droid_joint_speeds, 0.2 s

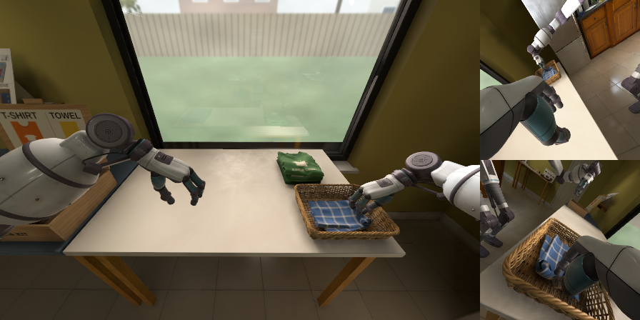R joints 86 72 -66 81 126 -77 -90, 650 -492 43, 1 12 -99, 2 99 12, 0, tips 25 48 152, 31 69 155, 6 68 154. L joints 76 56 -36 121 102 -82 -35, 567 177 205, 0 -5 -100, -1 100 -5, 51, tips 21 -22 154, 30 -94 155, 6 -93 155. Torso joints 414. Base. Head 0 35. Camera 232 0 583, 82 0 -57, 0 -100 0

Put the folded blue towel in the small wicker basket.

[0.04, 0.01, -0.02, 0.08, -0.19, 0.03, 0.12, 1.00, -0.010, -0.085, 0.030, 0.001, 0.070, 0.020, -0.003, 0.056, 0.010, 0.00, 0.00, 0.00, 0.00, 0.00, 0.00, 0.00, 0.57, 0.000, 0.000, 0.000, 0.000, 0.000, 0.000, 0.000, 0.000, 0.000, 0.000, 0.000, 0.000, 0.00, 0.00, 0.00]
